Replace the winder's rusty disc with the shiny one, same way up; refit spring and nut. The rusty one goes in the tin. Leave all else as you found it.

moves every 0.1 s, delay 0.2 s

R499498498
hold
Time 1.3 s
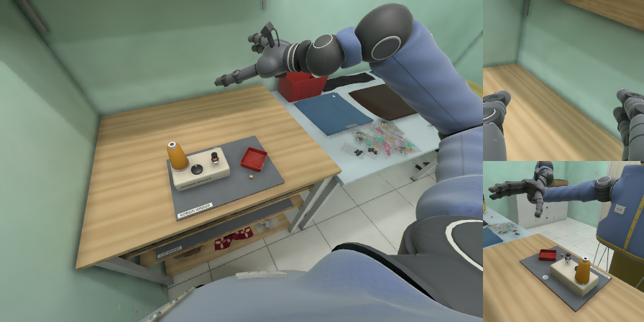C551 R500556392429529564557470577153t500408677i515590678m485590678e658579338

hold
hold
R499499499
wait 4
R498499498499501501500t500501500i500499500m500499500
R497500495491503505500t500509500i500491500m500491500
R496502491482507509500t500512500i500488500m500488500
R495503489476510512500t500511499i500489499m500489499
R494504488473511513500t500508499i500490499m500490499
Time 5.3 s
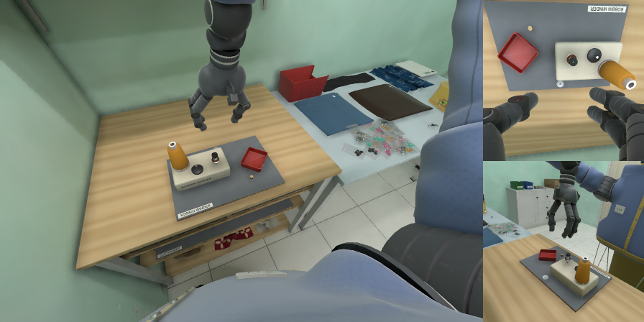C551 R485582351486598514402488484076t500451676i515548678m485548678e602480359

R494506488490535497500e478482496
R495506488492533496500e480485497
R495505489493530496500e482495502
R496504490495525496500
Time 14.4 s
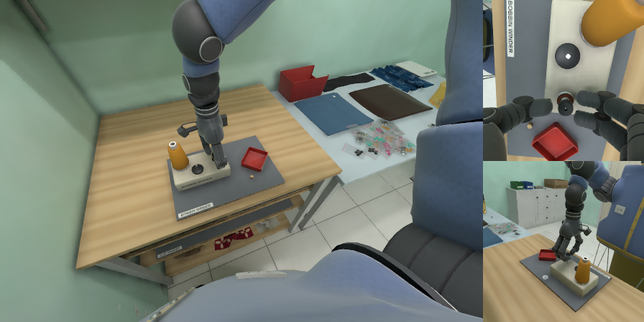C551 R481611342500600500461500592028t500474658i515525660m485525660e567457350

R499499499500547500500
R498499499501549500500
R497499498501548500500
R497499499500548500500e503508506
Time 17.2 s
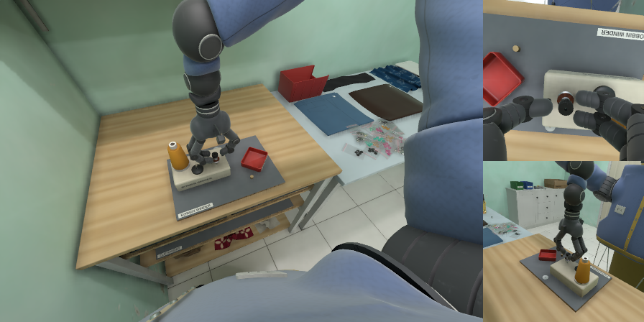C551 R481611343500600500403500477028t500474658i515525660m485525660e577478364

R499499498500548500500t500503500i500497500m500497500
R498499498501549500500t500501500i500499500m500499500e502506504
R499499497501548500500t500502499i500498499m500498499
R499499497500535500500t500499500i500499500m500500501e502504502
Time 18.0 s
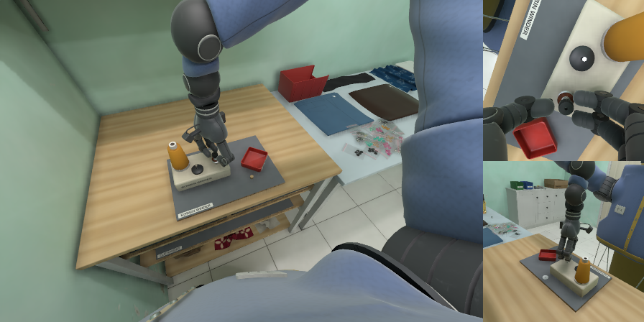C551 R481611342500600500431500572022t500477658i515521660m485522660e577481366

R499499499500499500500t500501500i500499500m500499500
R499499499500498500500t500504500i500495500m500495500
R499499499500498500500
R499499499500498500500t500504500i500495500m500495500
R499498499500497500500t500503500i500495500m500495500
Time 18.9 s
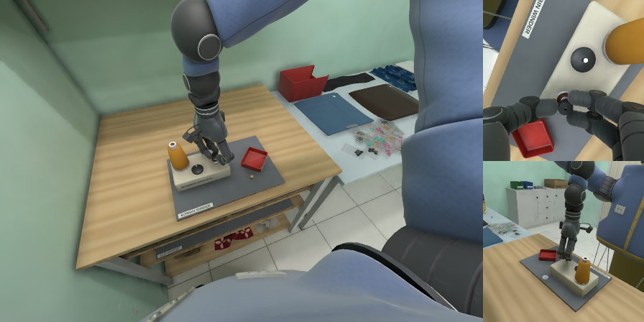C551 R481611342500600500423500563010t500482659i515514660m485514661e577481366

R500499500501451500500t500505498i500496498m500498498e501496497
R500499500501450500500
R500498500500451499500i500496499m500497499e500496497
R499499500500451499500t500503499m500496499
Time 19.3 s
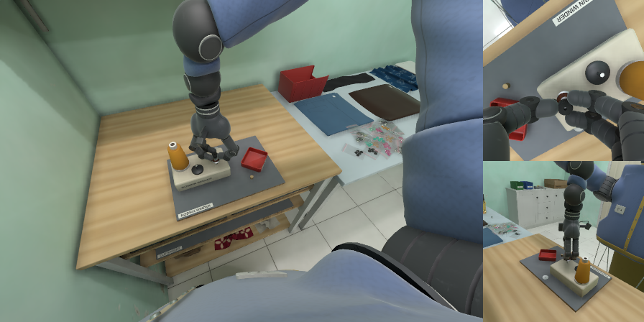C551 R481611343500600500400500499008t500483657i515514660m485513659e577479364

R499499500500450500500e500495497
R499499500500450500500t500504499i500495499
R499499500501450500500e499496498
R498499500501450500500i500495498
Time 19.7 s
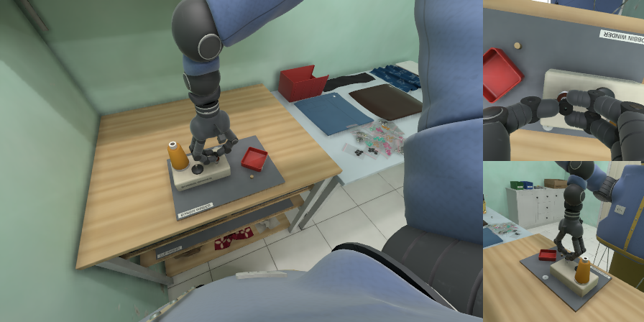C551 R481611343500600500426500433007t500484658i515513660m485513660e576476363

R498499500500451500500i500496498e499496497
R498499499500450500500
R499499499501450500500e498495497
R499499499500450499500
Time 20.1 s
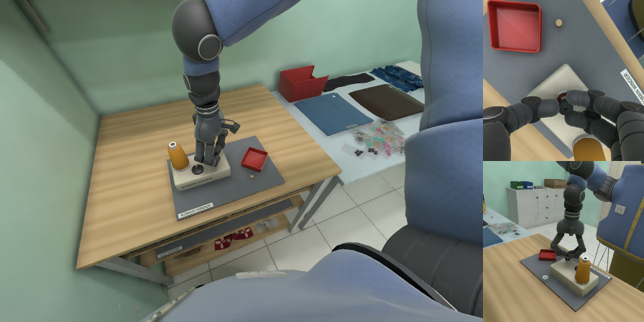C551 R480611344500600500489500401007t500484658i515513660m485513660e575474362

R498499499500450499500e497496498
R498499499500450500500
R499499498500450500500e500495497
R499499498500450500500
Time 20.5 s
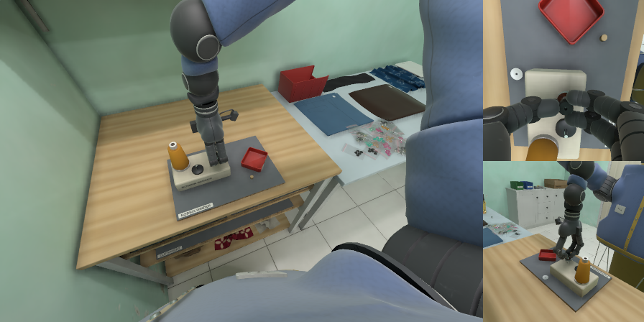C551 R480611343500600500550500414007t500484658i515513660m485513660e574472361

R499499498501451500500e498495497
R499499498500450500500
R499499498500451500500e499495496
R499499498500451500500
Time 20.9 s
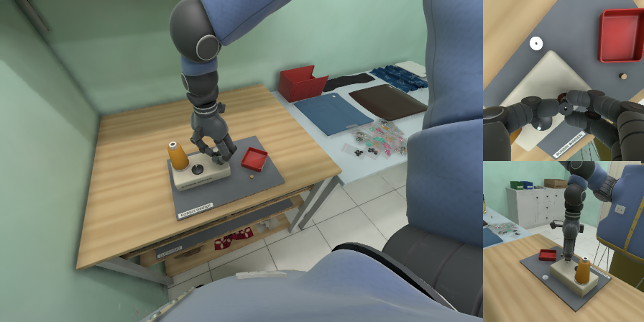C551 R480611343500600500595500470007t500484658i515513660m485513660e573469359

R500499498501451500500
R500499498500450500500e499496497
R500499498500450500500
R500499498500450500500e499495496
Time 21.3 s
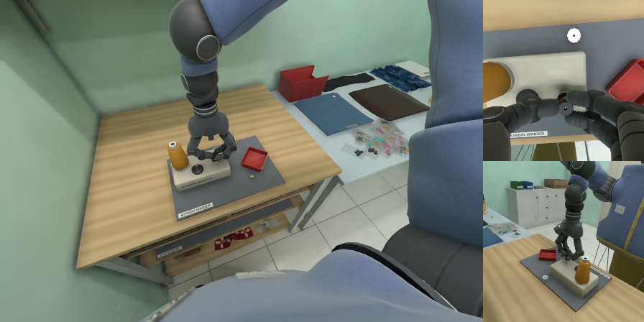C551 R480611343500600500592500540007t500484658i515513660m485512660e572467357

R500499498500451500500
R500499498500450499500
R501499499500450499500e499496497
R501499499501450500500
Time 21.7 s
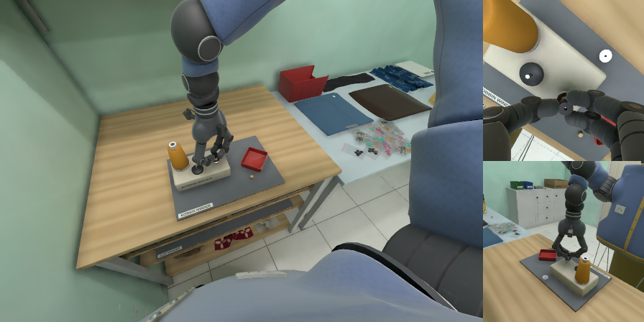C551 R480611342500600500542500591007t500484658i515513660m485513660e571465356

R501499499501450500500e501495496
R500499499500459500500
R500499499500477500500
R500499499500492500500t500502499i500498499m500498499e498494496
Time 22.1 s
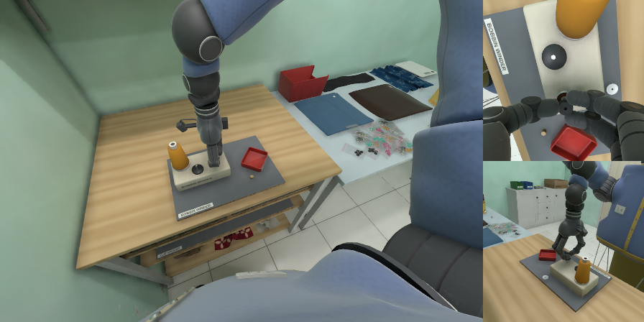C551 R481611342500600501471499596007t500484658i515513660m485512660e570462354

R499499499500497500500t500501500i500499500m500499500e489482486
Rt500499500i500501500m500501500e488480484
Rt500497500i500503500m500503500
R500499499500510500500t500496500i500504500m500504500e507511508
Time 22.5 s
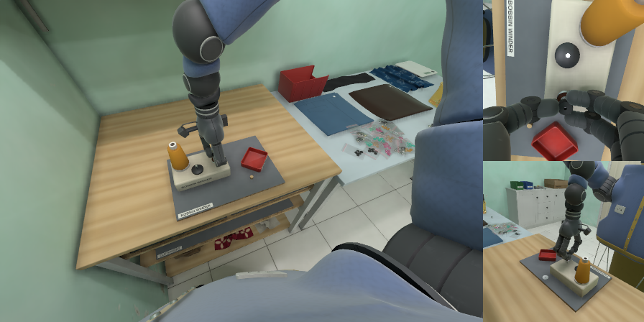C551 R481611342500600500458500591007t500483658i515513660m485513660e567456349

R499499499500529500500t500493500i500509500m500509500e513522518
R499500499500543500500t500493500i500510500m500511500
R498499499500548500500i500507500m500508500
R497499498500548500500e502507505
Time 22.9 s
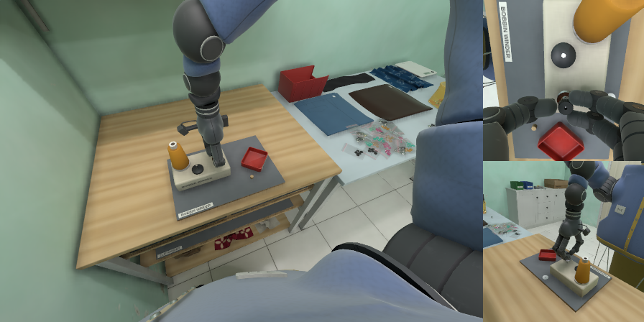C551 R481611342500600500484500599020t500477659i515519660m485519660e570461353

R498499498500549500500m500501500
R498499499500549500500e503507505
R498499500500548500500
R498499500500548500500e503506505
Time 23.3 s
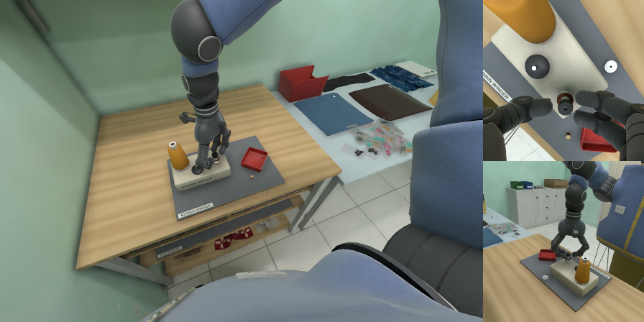C551 R480611342500600500559500580029t500474658i515524660m485525660e570464355

R499499500500549500500
R499499500500550500500e504506504
R499499500500550500500
R499499500500550500500e504507505
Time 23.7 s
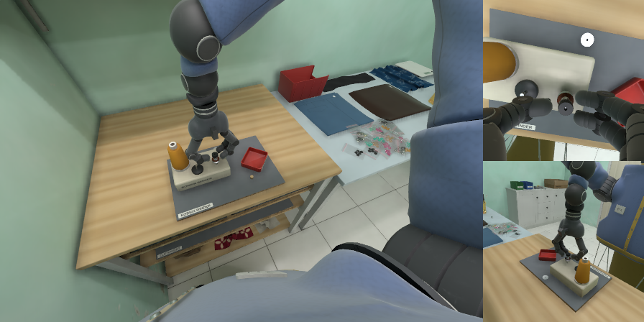C551 R480611343500600500595500530029t500474658i515524660m485525660e571466357

R499499500500550500500
R500499500500550500500e504507504
R500499500500550500500
R500499500501550500500
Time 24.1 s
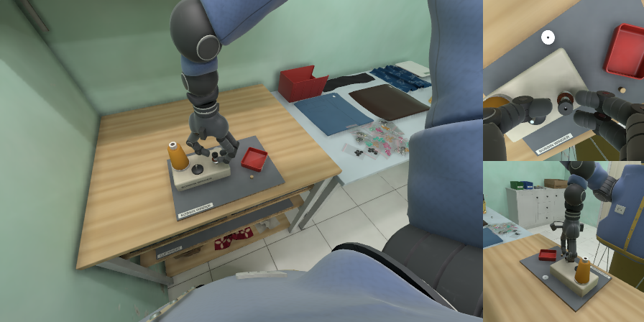C551 R480611343500600500587500451029t500474658i515524660m485525660e573469359

R500499500500549500500e504507504
R500499499500549500500
R501499499500548500500e505506503
R501499499500548500500
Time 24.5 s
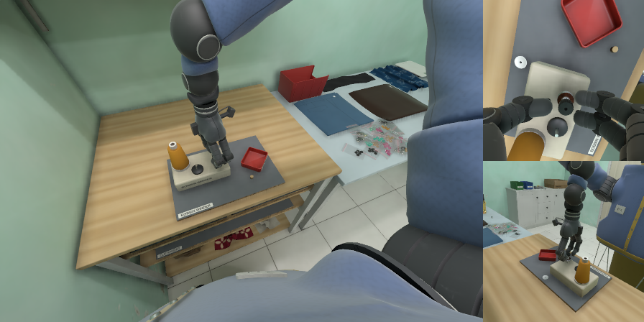C551 R480611344500600500532500405029t500474658i515524660m485525660e574471360

R501499499500548500500e505507504
R500499499500549500500
R500499498500548500500e504506504
R500499498500548500500
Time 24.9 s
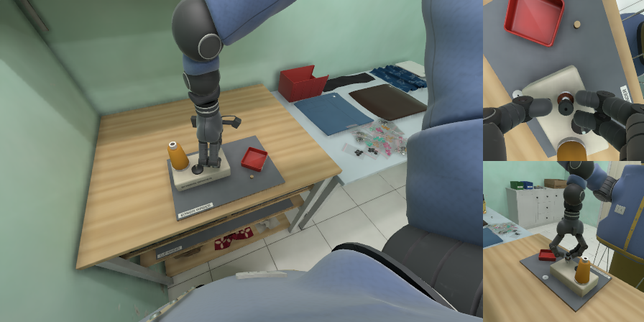C551 R481611344500600500471500404029t500474658i515524660m485525660e575474362

R500499498500548500500e504506503
R500499498500549500500
R500498498500549500500e504506503
R500499498500548500500t500504500i500496500m500496500
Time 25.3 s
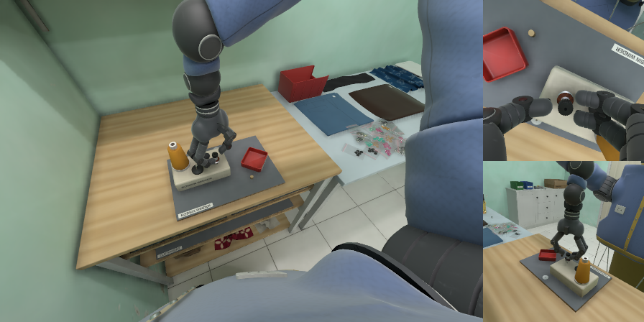C551 R481611343500600500411500454029t500474658i515524660m485525660e576476363

R499499498500548500500t500502499i500498499m500498499e503506503
R499499498500548500500t500503500i500497500m500497500
R499499497500549500500t500501500i500499500m500499500e503506503
R499499497500549500500t500502499i500498499m500498499
